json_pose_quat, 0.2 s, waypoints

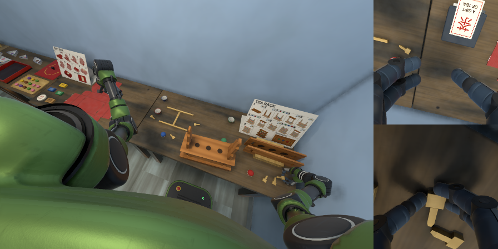R 443 -585 778, -2 -1 -100, -88 -47 2, 14, tips 0 -20 146, 12 6 147, -12 18 147. L 503 678 1086, 1 -8 -100, -11 99 -8, 36, tips 0 27 145, 12 -26 147, -12 -25 146. Base. Camera 98 23 1720, 48 17 -86, 33 -94 0
{"right": {"position": [0.443, -0.585, 0.778], "rotation": [0.009, 0.858, -0.514, -0.004], "gripper": 0.014, "thumb": [0.000, -0.020, 0.146], "index": [0.012, 0.006, 0.147], "middle": [-0.012, 0.018, 0.147]}, "left": {"position": [0.503, 0.678, 1.086], "rotation": [0.003, -0.053, 0.998, -0.038], "gripper": 0.036, "thumb": [0.000, 0.027, 0.145], "index": [0.012, -0.026, 0.147], "middle": [-0.012, -0.025, 0.146]}, "base": [0.000, 0.000, 0.000]}

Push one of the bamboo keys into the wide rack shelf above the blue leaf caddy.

{"right": {"position": [0.443, -0.585, 0.776], "rotation": [0.010, 0.858, -0.513, -0.005], "gripper": 0.000, "thumb": [0.000, -0.011, 0.143], "index": [0.012, 0.004, 0.145], "middle": [-0.012, 0.011, 0.145]}, "left": {"thumb": [0.000, 0.028, 0.145], "index": [0.012, -0.026, 0.146], "middle": [-0.012, -0.026, 0.146]}}
